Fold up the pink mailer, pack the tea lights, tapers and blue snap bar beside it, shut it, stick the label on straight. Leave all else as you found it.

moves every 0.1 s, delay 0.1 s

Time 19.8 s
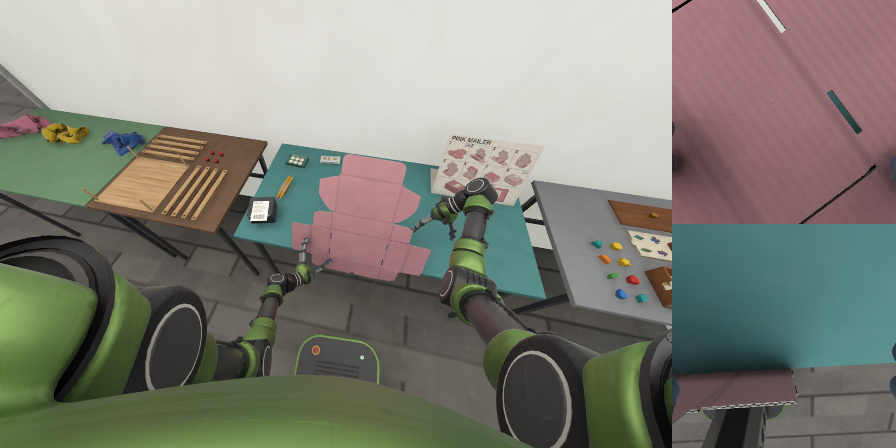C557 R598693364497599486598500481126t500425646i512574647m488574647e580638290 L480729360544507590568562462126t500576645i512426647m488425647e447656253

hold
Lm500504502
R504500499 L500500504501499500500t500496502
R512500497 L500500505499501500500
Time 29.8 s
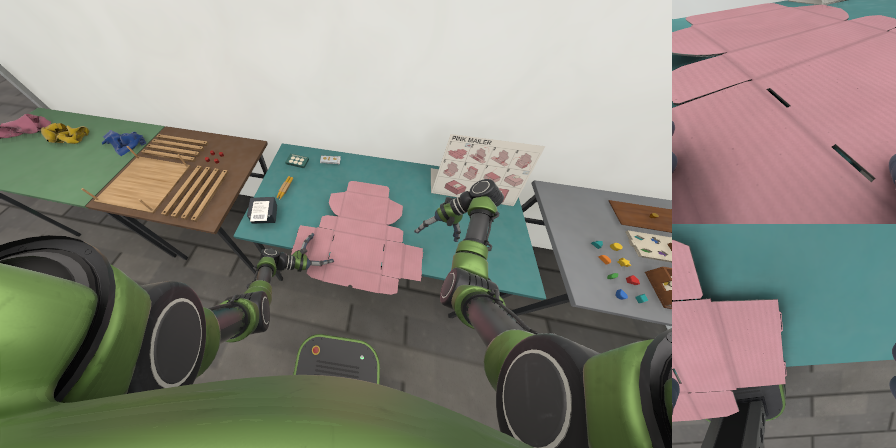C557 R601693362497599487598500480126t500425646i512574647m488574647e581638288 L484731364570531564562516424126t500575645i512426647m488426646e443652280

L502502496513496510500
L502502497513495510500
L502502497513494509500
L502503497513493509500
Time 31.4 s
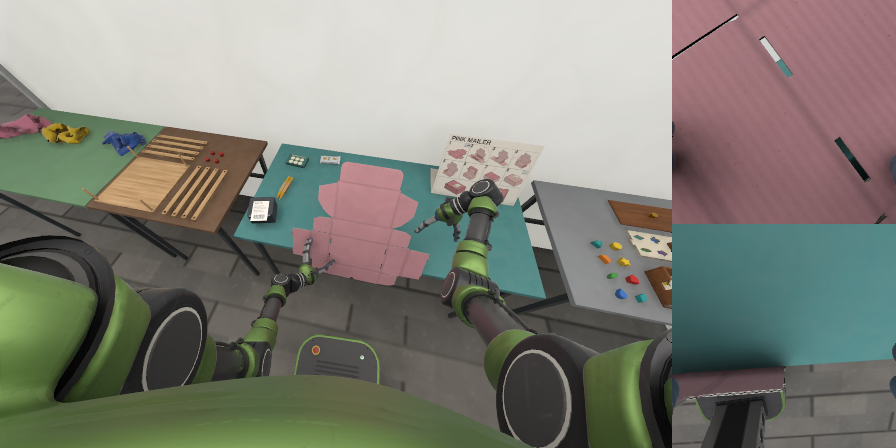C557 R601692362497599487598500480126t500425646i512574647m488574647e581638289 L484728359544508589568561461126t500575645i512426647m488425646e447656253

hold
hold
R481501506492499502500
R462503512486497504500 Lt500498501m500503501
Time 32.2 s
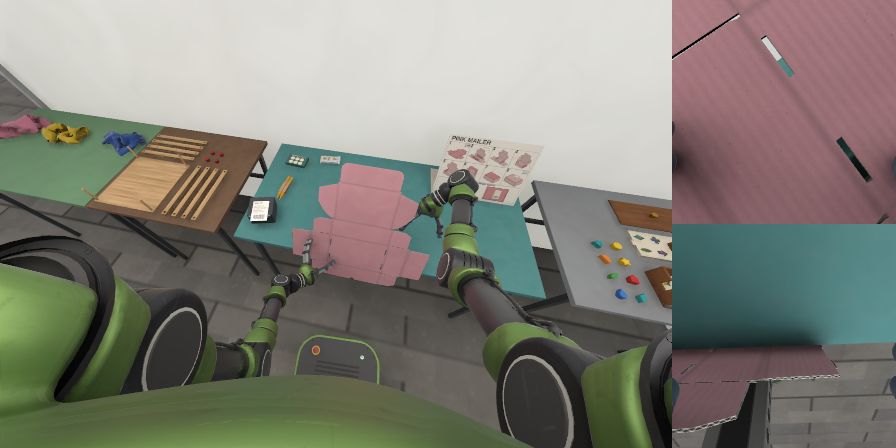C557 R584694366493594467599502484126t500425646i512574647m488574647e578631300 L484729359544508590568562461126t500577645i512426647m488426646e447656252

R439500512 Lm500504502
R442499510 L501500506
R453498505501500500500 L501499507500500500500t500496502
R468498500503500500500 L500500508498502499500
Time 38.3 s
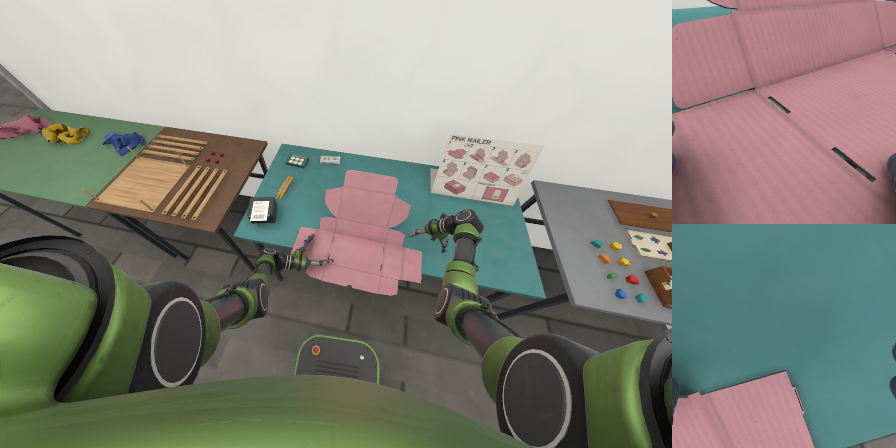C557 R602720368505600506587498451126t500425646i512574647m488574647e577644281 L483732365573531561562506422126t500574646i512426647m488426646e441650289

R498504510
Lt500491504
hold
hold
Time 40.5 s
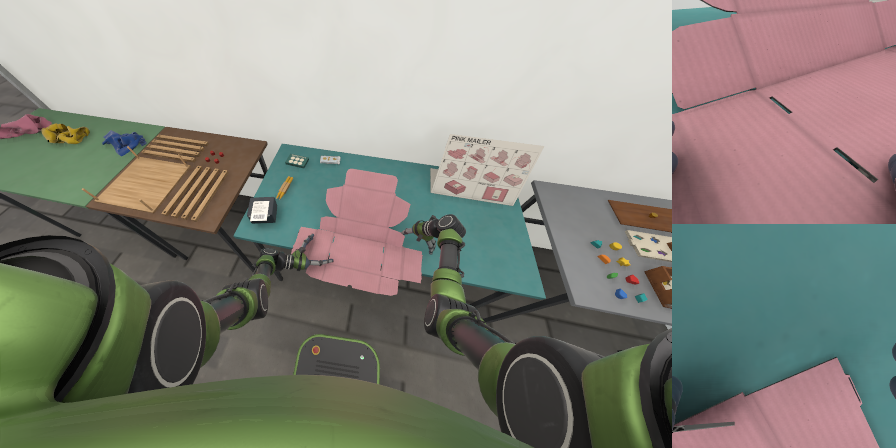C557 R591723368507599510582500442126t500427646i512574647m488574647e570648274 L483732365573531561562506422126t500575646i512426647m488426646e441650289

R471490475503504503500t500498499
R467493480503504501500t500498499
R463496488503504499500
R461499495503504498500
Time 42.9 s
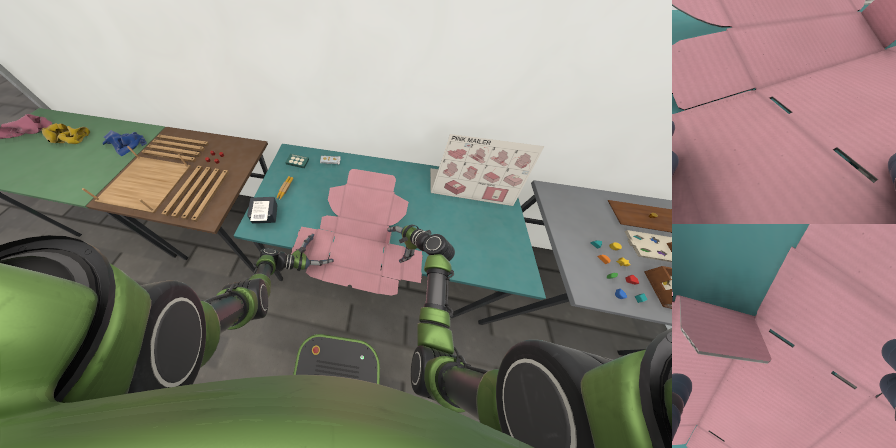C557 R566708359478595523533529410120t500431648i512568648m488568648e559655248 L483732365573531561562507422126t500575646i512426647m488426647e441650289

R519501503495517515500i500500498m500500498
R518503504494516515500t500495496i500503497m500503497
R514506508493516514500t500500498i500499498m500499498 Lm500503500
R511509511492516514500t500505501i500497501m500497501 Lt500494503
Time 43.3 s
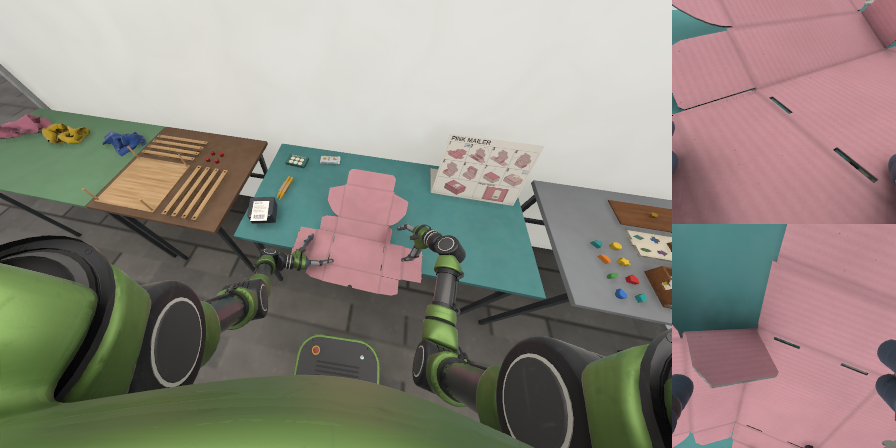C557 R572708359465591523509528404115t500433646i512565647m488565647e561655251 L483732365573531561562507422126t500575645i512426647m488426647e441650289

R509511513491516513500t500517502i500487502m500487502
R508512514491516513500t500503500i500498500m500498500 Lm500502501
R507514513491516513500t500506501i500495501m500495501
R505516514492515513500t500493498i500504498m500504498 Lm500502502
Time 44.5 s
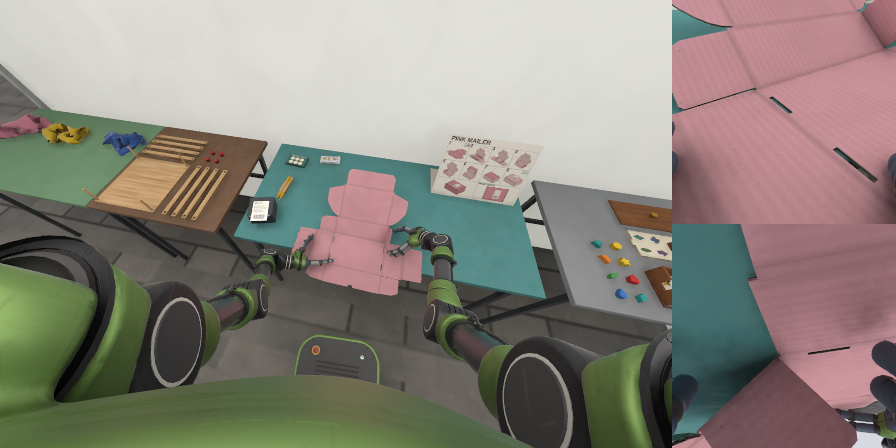C557 R565728371432571518470495405107t500437646i512561647m488561647e569649273 L483732365573531561562506422126t500575646i512426647m488427647e441650288

R467503495503500506500 Lt500495502
R469502492504500504500 Lm500501500
R472501491505498503500
R475501491506498502500
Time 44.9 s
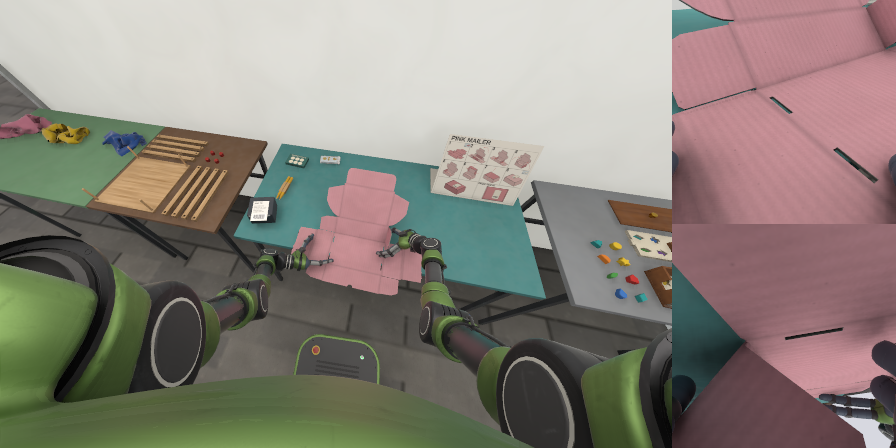C557 R554729371427565520469495405109t500436645i512561647m488561647e566650271 L483732365573531561563507422126t500575645i512426647m488426647e441650288

R481502493505497502500t500502500
R486503494504498501500
R491502497503498500500
Rt500503501 Lt500496502
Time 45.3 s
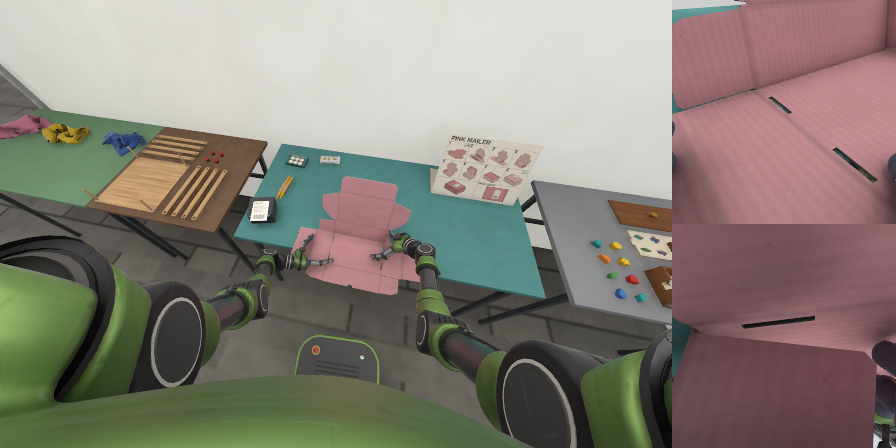C557 R548729368425562523471500404109t500435645i512561647m488561647e564651267 L483732365573531561563506422126t500574646i512426647m488426646e441650289

hold
Rt500504502 Lt500497501
Lt500498501
Rt500504502 Lm500503502
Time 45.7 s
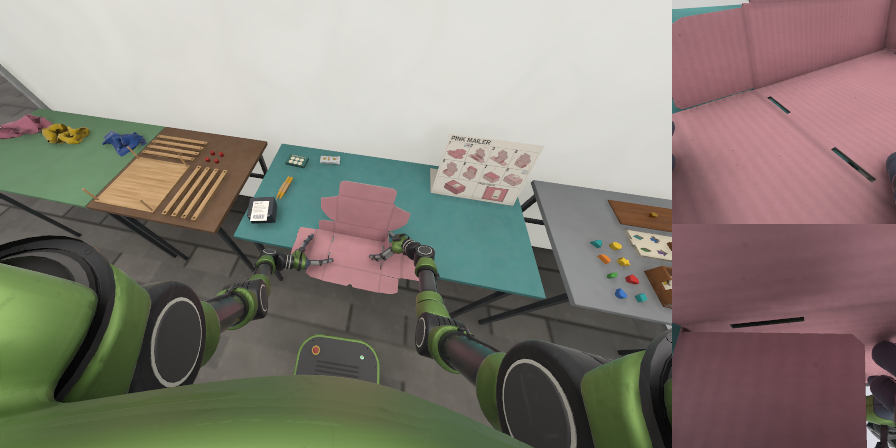C557 R547729368425561524471502404109t500436645i512561647m488561647e564652266 L483732365573531561563506423126t500574646i512426647m488425646e441650289

R495503499
R494507499t500504501
R494510498 Lt500499500
R495510499 Lm500503501
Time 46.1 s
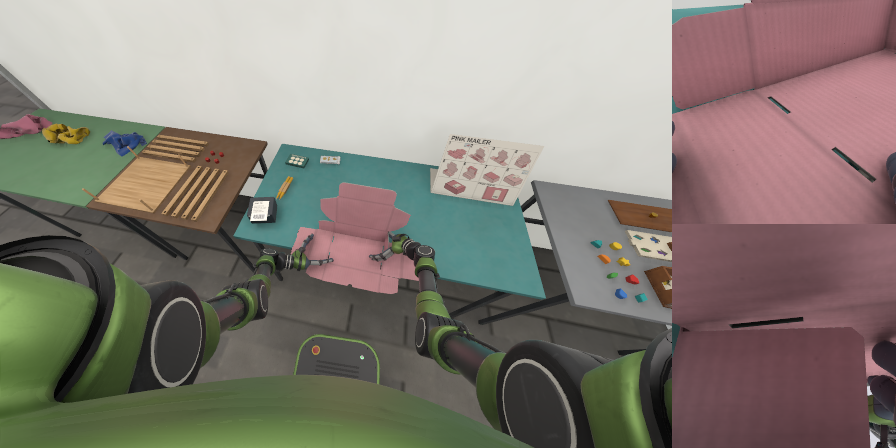C557 R547730368425561524471502404108t500437646i512561647m488561647e563652267 L483732365572531562563506423126t500574646i512426647m488425647e441650288

R496509498499498499500
hold
Lt500499501m500503501
Rt500501501
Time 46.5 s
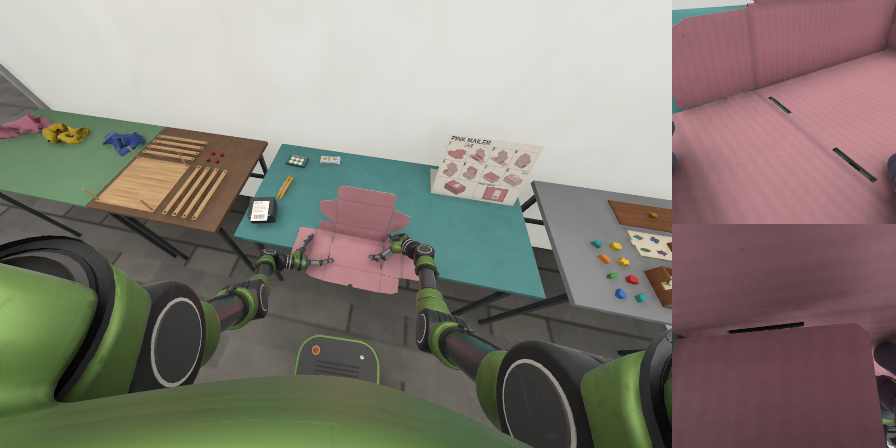C557 R547730368424561522472500404106t500439646i512562646m488561647e564651269 L483732366572531562563506423126t500574646i512426647m488426647e441650289

L500506499t500499501m500503501
R496509497t500500501 L499499500497499502500m500503501
R496510496t500500499 L497491501495498504500t500499500
R496511495 L493487504490495505500
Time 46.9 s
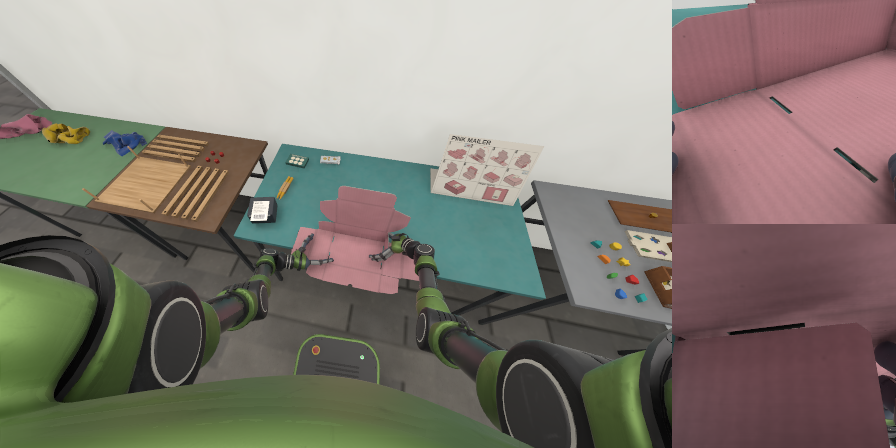C557 R547730368424561521472499404107t500438646i512563646m488561647e565651269 L483732366572531562564506423126t500575646i512426647m488427647e442650287

Rt500500499i500497502 L488485507487492506500
L484487508484489508500t500501499m500499499
Rt500499500i500495503 L483489509484488508500m500498499
L483491510483487509500
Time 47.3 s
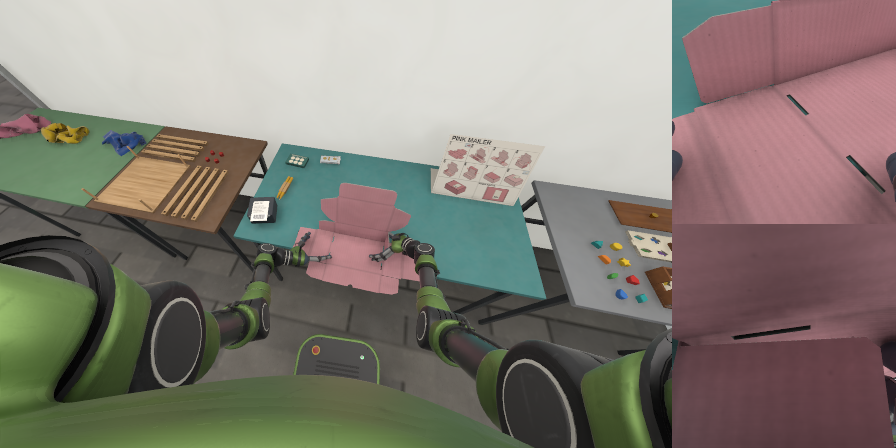C557 R547731368423561520472497404108t500438645i512564645m488561647e565650269 L480728367564545562569501428126t500574646i512426647m488429647e444653275

L483491511483487508500t500501500
Ri500495503 L483491511483487509500m500499500
L483492511483488508500m500499500
L484492511483488508500
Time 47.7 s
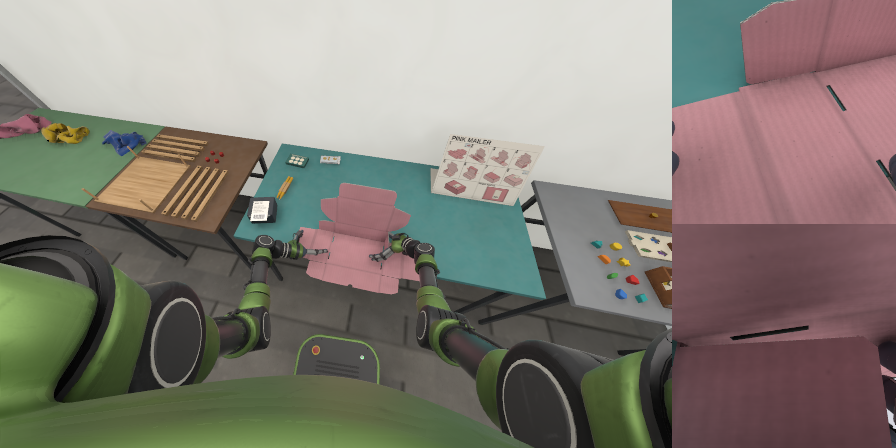C557 R547731368423561520472496404108t500437645i512563646m488561647e565650270 L474725371549563559579495439126t500575645i512426647m488427647e445654271

Rt500500501 L484493512483487508500
Ri500494502 L485494513484486507500
L486495514484485506500
R495509494 L487496514485484505500
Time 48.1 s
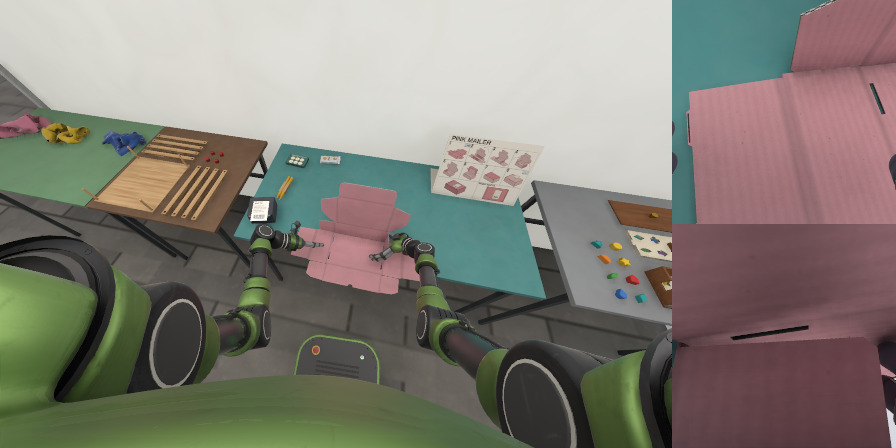C557 R547731368423561519473496404109t500436646i512563647m488561647e565650270 L468723375534579551588492453126t500575645i512426647m488426647e445654273

Rt500503500i500496501m500498500 L487497515485483504500
Rt500506501i500495501m500496501 L487498515485483504500
R496508494 L486497516485484504500
Rt500505501i500494502m500496501 L487497515484484504500
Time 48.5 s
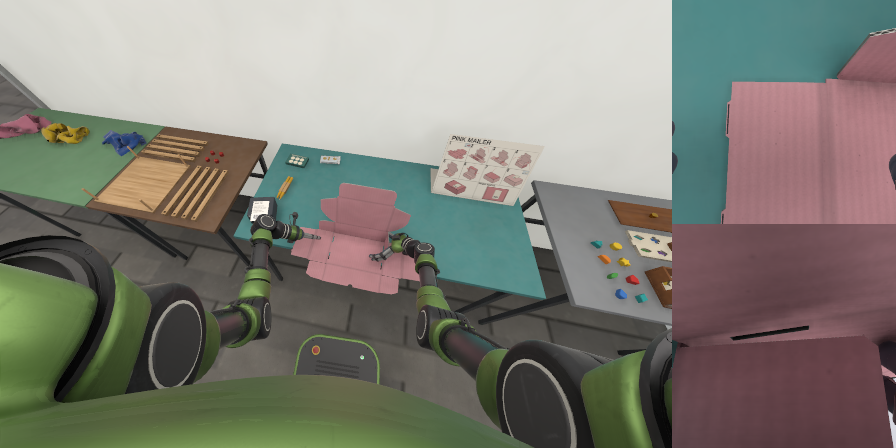C557 R547731368423561519472496404107t500438646i512563646m488560647e565650270 L463722379520589542596491473126t500575645i512426647m488426647e445653278

Rt500504500m500497500 L487497516484484505500
R496508494i500494502 L489498518485484505500
Rt500501500i500495502 L492498522486484506500
Rt500498500m500501500 L500499529487485506500
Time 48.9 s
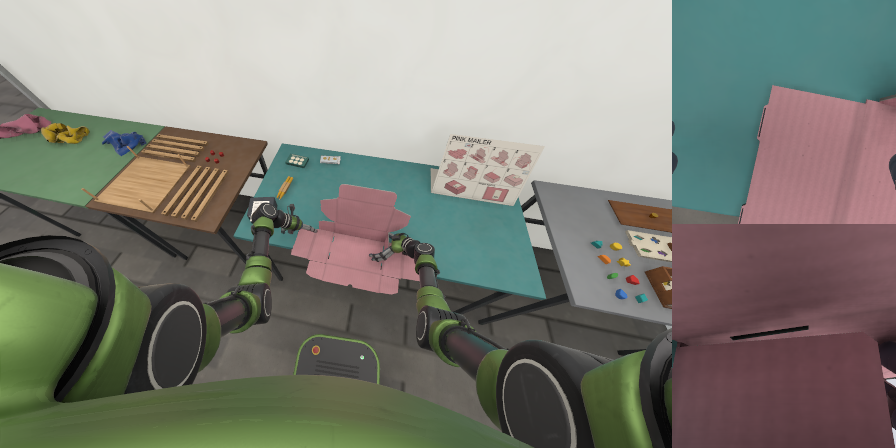C557 R547731368423561520472496404100t500443646i512563646m488556648e565650269 L458722385509596527600493493126t500575645i512426647m488426647e444650287

Ri500496501m500502499 L509499534489486507500
Rt500498499i500497501m500503499 L521499527492490506500
L527499513495493504500
Rt500499500 L525499493
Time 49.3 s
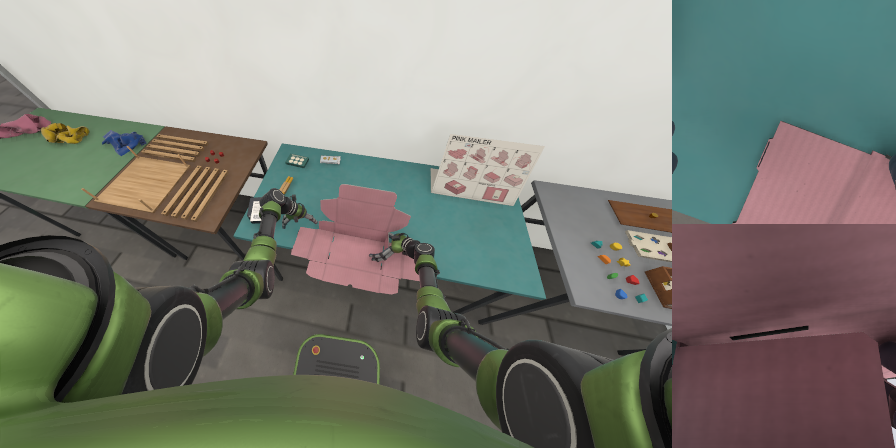C557 R547731368423561520472496404103t500440646i512564645m488557647e565650269 L460722394498599514599501510126t500575645i512426647m488426647e446644302

R496508493t500499500 L518499478500498499500
Rm500501500 L510500466501498497500
Ri500497502 L505501460502497495500
L508502458503497494500
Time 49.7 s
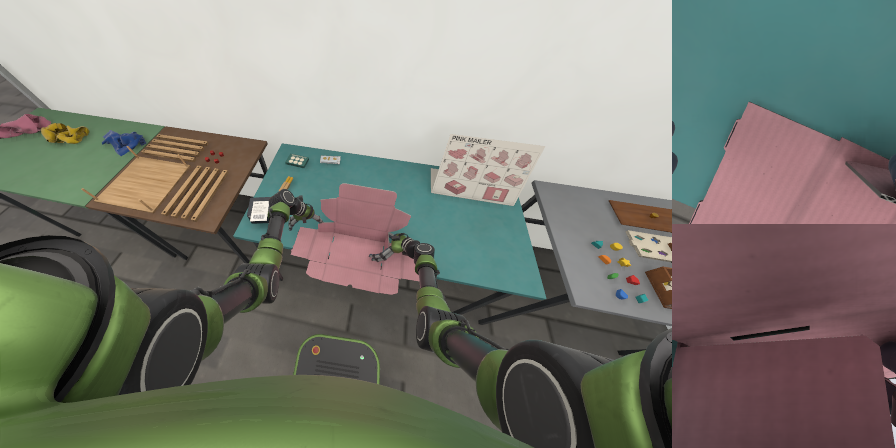C557 R547731368423561520472497404105t500439645i512564645m488558647e565651269 L467721390497599512599501514126t500575646i512426647m488426647e448646296

L513502460503496494500
Rt500499500m500502500 L522502465504496495500
Rt500498500m500503500 L529502470504495496500
L535502478505495497500
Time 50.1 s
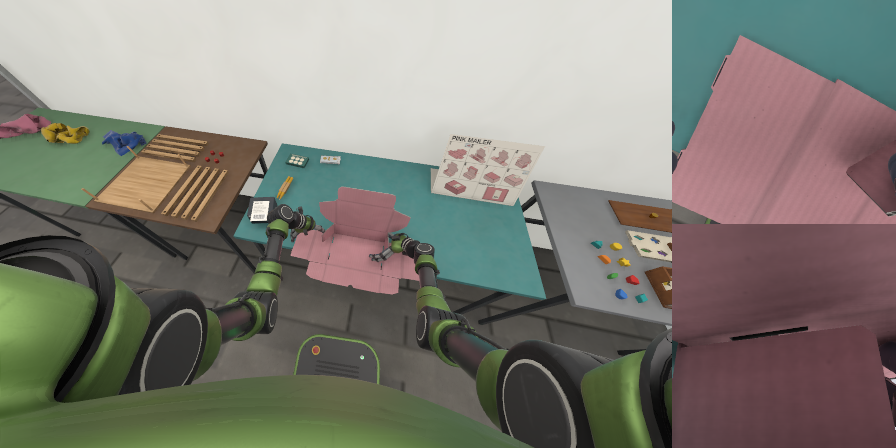C557 R547731368423561520473497404106t500439645i512564645m488559647e565650269 L471722376503599516598494519126t500575646i512426647m488426647e448653280

Ri500497502 L538502485505495498500
Ri500496502 L538503494504495498500
Ri500496503 L536503502504496498500
L530503508503496498500
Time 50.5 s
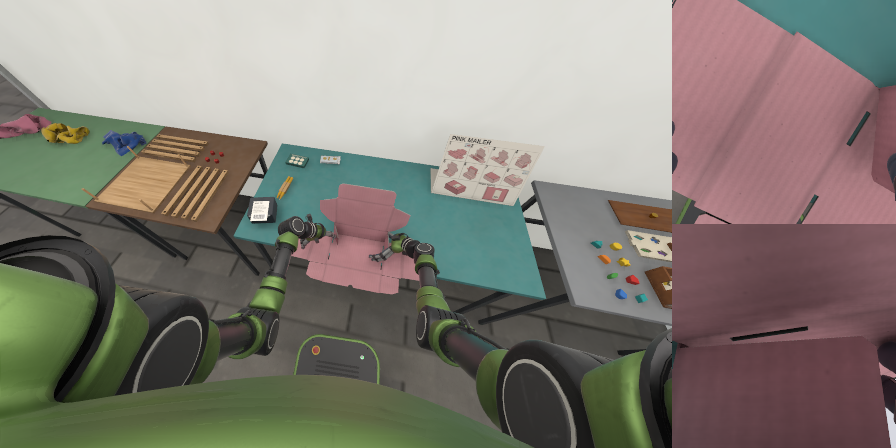C557 R547731368423561520473496404109t500437645i512564645m488561647e565650270 L483723371505598521596490525126t500574646i512426647m488426647e450654271

Ri500495503 L524502511503497498500t500502499
L516501510
L507501506
Ri500494503 L494499497500501500500
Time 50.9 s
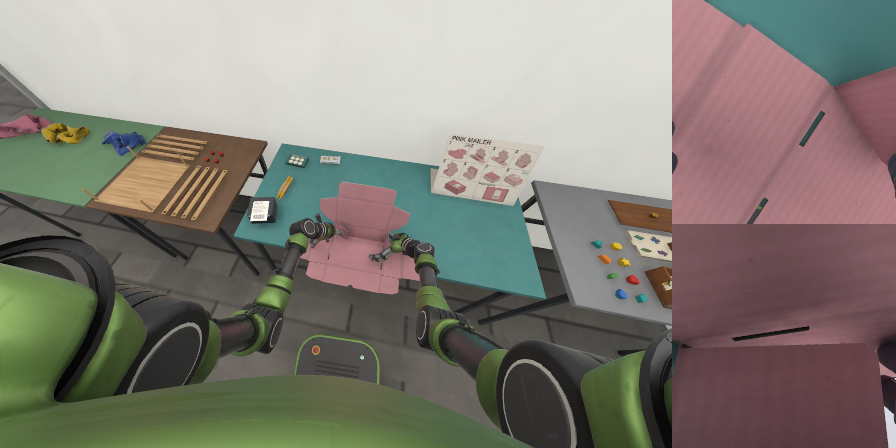C557 R547731368423561519473496404109t500437645i512564646m488562647e565650270 L492724373505597525595488528126t500575646i512426647m488426647e452654273

Ri500493503 L482496488499502501500
L474489481498503501500
Ri500492502 L472481478497503501500
L471475476497503500500
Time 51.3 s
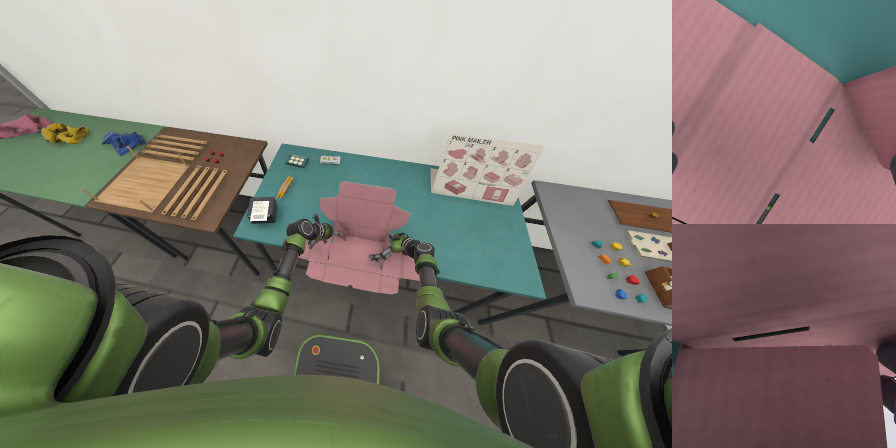C557 R547731368423561519473496404109t500437645i512564647m488562647e565650270 L488722371505597524596488526126t500576645i512426647m488426647e450654270

Ri500492502 L470474476497503499500t500495500i500504500m500504500
Ri500492502 L463486478496505495500t500494500i500505500m500505500
L456501480495507491500t500491500i500509500m500508500
Rt500501500 L451517480495507486500t500489500i500511500m500511500
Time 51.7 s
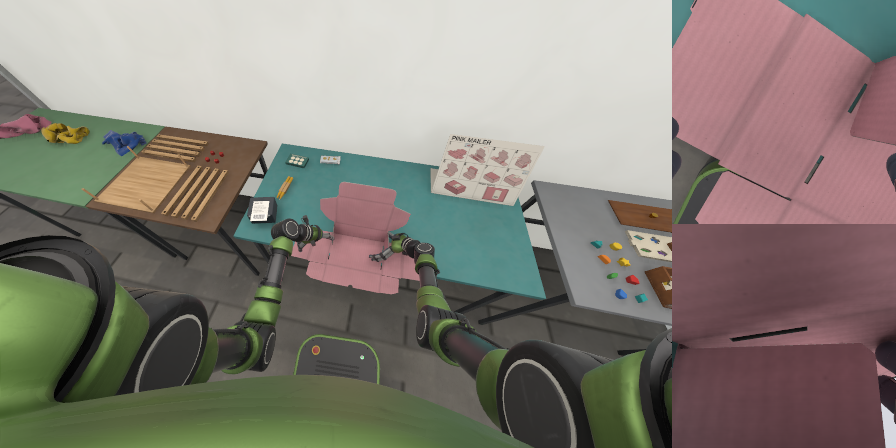C557 R547731368423561519473496404109t500437645i512563646m488562647e565650270 L478714363508598520597487523125t500572645i512429647m488429647e448655262

Ri500491502 L452526479496506483500t500491503i500506502m500506502
L457532475499501481500t500498500i500501500m500501500
Ri500491503 L464536471501497481500t500497500i500502500m500501500
L469538467503493481500t500483501i500513501m500513501
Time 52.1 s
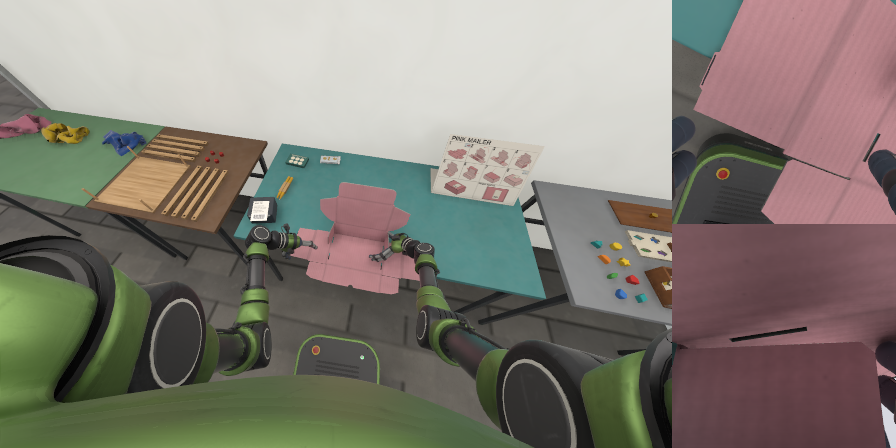C557 R547731368423561519473496404108t500437645i512563646m488562647e565650270 L462722356527595515594470517108t500562647i512437648m488437648e446655262

Ri500490503 L473539467503492481500t500500499i500500499m500500499
L479540472503493484500t500499500i500501500m500500499
Ri500490503 L486541478502495488500t500507498i500496498m500497498
Rt500500501i500490503 L497541487501497493500i500499499
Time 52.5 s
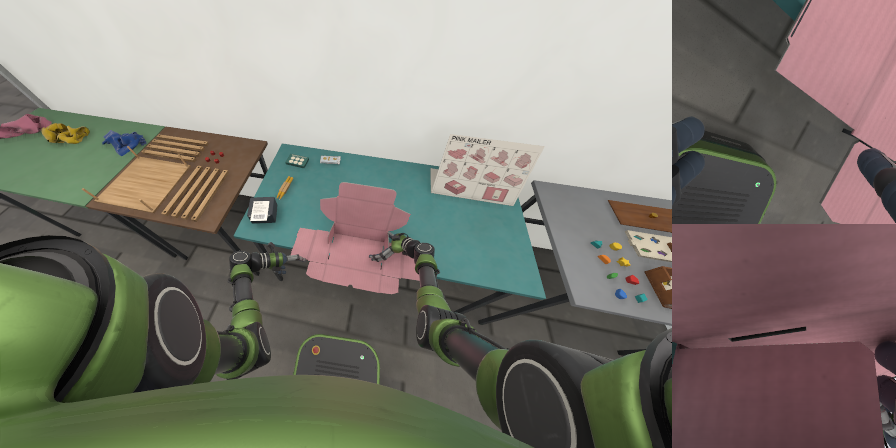C557 R547731368423561519473496404108t500437645i512563646m488562647e565650270 L453735345547586521583449523099t500557646i512442648m488441647e445655261

L506538492
Ri500489503 L517526495
L524512494500500501500
Rt500501500 L524494495500501501500
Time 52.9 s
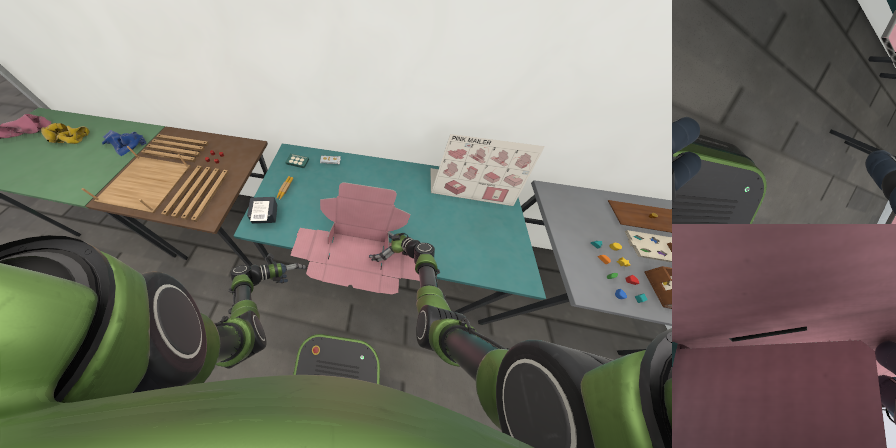C557 R547731368423561519473496404109t500437646i512563646m488562647e565650270 L454747342552582523579443524102t500560645i512441647m488441646e441655267

Ri500488503 L519480496500502502500
L514469498499504503500t500503500
L515464497498505507500t500507499
Ri500488503 L519463497497505511500t500510499
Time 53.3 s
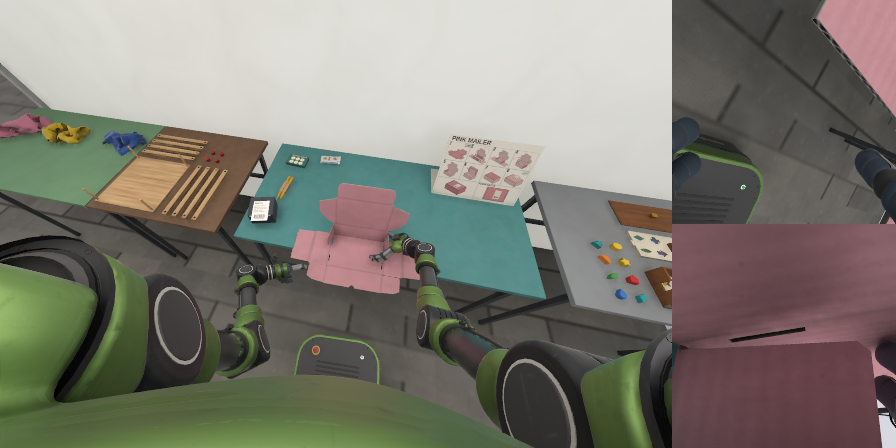C557 R548731368423561519473496404108t500437646i512563646m488562647e566650270 L460743341551583523580444523095t500553646i512441647m488441646e446656261

Ri500488503 L523465496496504514500t500511498
L527468496496504516500t500509498
Ri500487503 L528470495496504516500t500506499
L532478494497503514500
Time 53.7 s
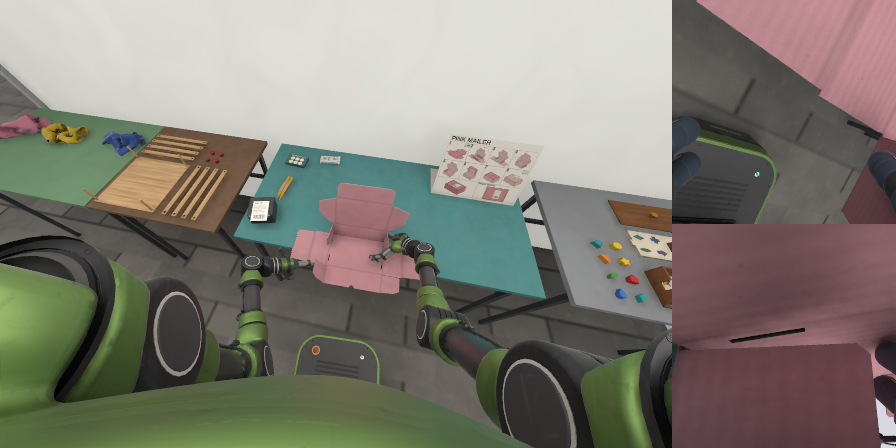C557 R547731368423561519473496404108t500437646i512563646m488562647e565650270 L465731339540590517588457521104t500562645i512441647m488441646e449655250

L535486493497502511500t500502500
Rt500500499i500486503 L537497493498501508500t500500501
L536506493499501505500t500499500
L531514493499500504500t500499500
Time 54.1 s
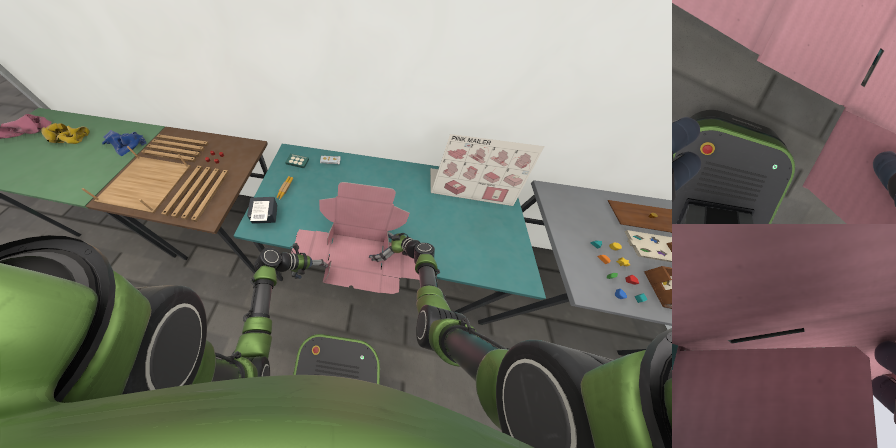C557 R547731368423561519473496404108t500437646i512563646m488562647e565650270 L477725337527596512594471519106t500565645i512441647m488441646e448655244

L525518494499500503500t500498500
Ri500486503 L517517496
Rt500500501 L509511499t500498500
Ri500485503 L496499501
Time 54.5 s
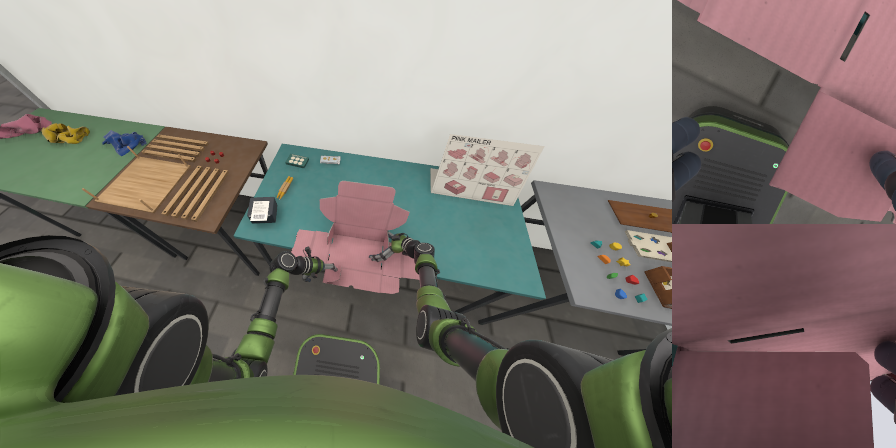C557 R547731368423561519473496404108t500437645i512563646m488562647e565650270 L486730335522597511595476520104t500562645i512441647m488441646e446655244

L487488503501500498500
L486486503t500499500
Rt500501500 Lt500499500
Rt500502500
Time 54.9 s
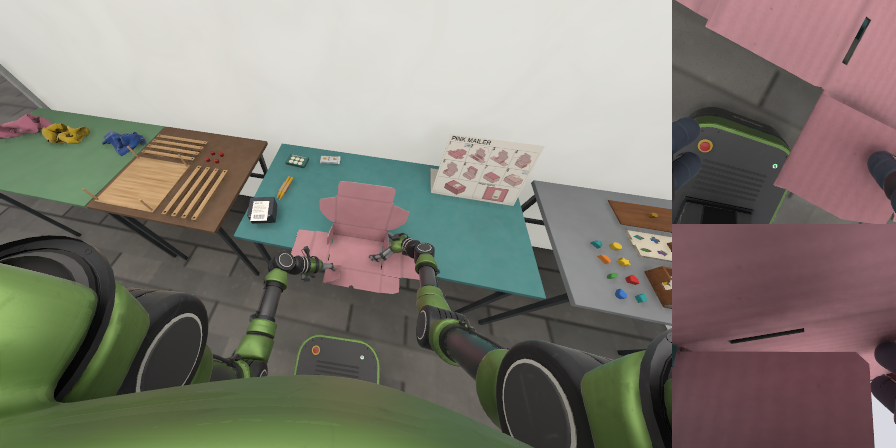C557 R547731368423561519473496404109t500436645i512563646m488562647e565650270 L484728335524596512595474520103t500561645i512441647m488441646e446655243

Ri500484503
hold
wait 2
L500501501
Ri500484504 L500502502
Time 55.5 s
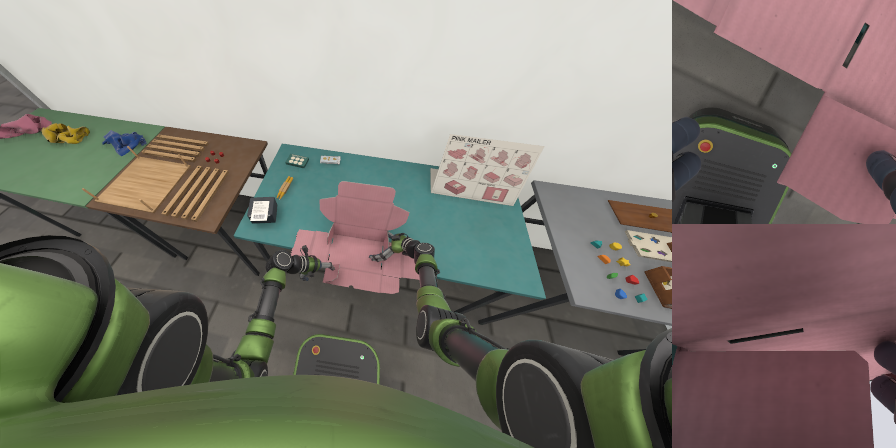C557 R547731368423561519473496404107t500438645i512563646m488562647e565650270 L483727336524596512595474519102t500560645i512441647m488441646e446655243

Rt500500501 Lt500500501
L500501502
hold
Ri500483503
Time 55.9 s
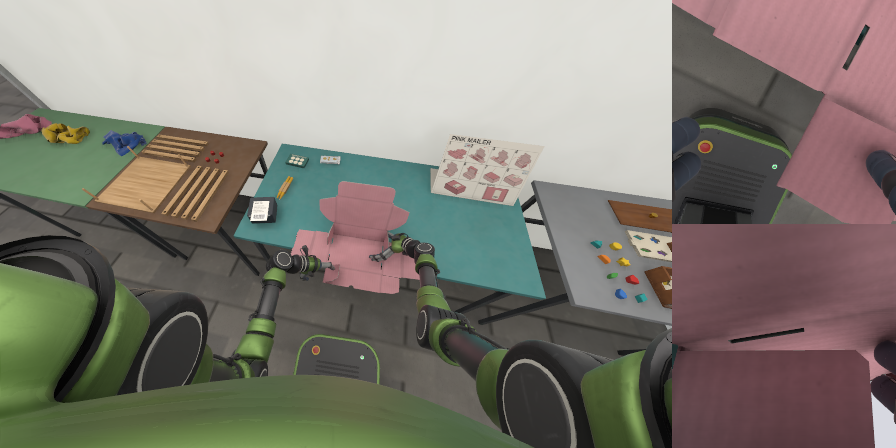C557 R547731368423561519473495404108t500437646i512563647m488562647e565650270 L483728336524596512595474519103t500561646i512441647m488441646e446655244

hold
L493498502500500499500
L478493505500500497500t500500499
L465492508501500495500
Rt500501500i500483503 L459496509501500494500
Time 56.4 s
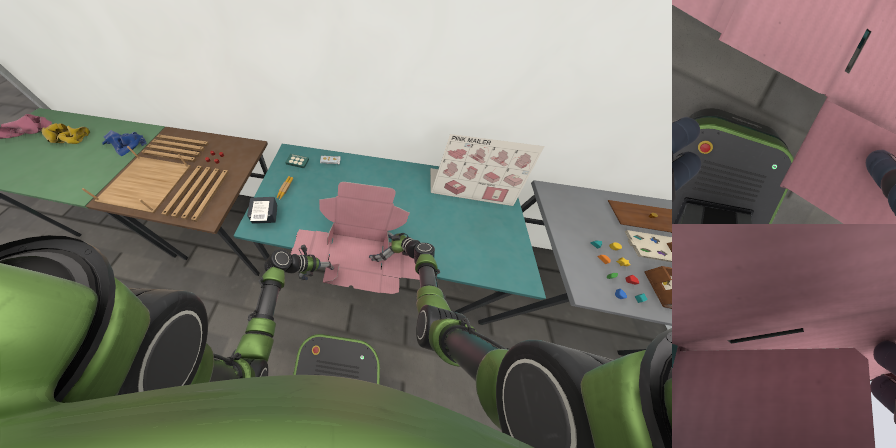C557 R547731368423561519473495404108t500437646i512562647m488562647e565650270 L481727337525596512594473519103t500561646i512441647m488441646e447655244

L465501507501499494500
Rt500501499i500482502 L477503505501499496500
Rt500500499 L489502503
hold
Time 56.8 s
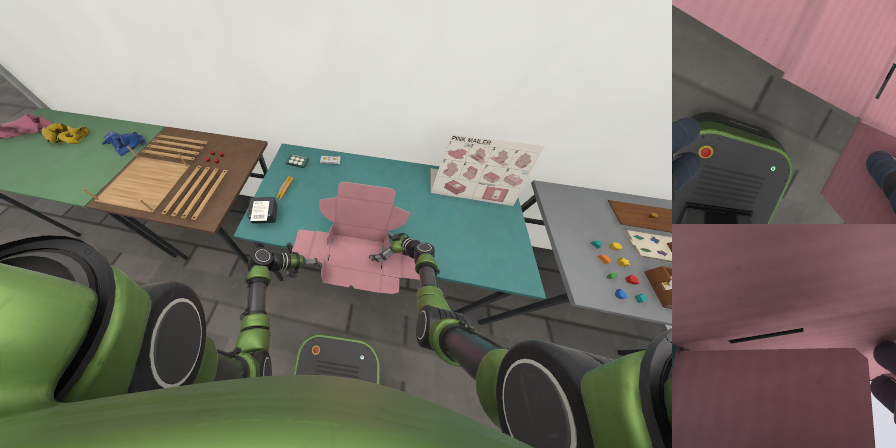C557 R547731368423561519473495404108t500437646i512562647m488562647e565650270 L469726339532594514592466520102t500560645i512441647m488441646e449655247

hold
hold
hold
L498502498494497496500
